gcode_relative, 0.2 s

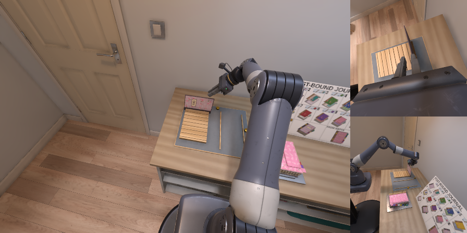R 666 118 183, -2 63 -77, 100 0 -2, 15. Base. Camera 17 171 731, 62 14 -77, 22 -97 0

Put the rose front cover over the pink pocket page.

G91 G1 X6.5 Y9.7 Z-3.0 A0.4 B-0.8 C1.0 S15.0
